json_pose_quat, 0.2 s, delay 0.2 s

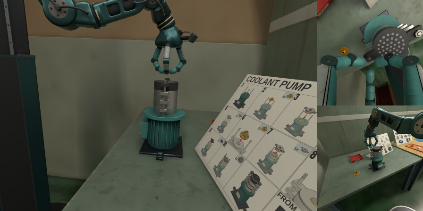R 378 417 249, 0 0 -100, -39 -92 0, 20, tips 0 -18 136, 16 9 136, -16 9 136. Base. Camera 811 -70 287, -67 70 -23, 71 70 5
{"arm": {"position": [0.378, 0.417, 0.249], "rotation": [0.001, -0.980, 0.201, 0.003], "gripper": 0.020, "thumb": [0.000, -0.018, 0.136], "index": [0.016, 0.009, 0.136], "middle": [-0.016, 0.009, 0.136]}, "base": [0.000, 0.000, 0.000]}

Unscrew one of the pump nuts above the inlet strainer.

{"arm": {"position": [0.379, 0.416, 0.227], "rotation": [0.001, -0.971, 0.239, 0.004], "thumb": [0.000, -0.018, 0.137], "index": [0.015, 0.009, 0.137], "middle": [-0.016, 0.009, 0.137]}}
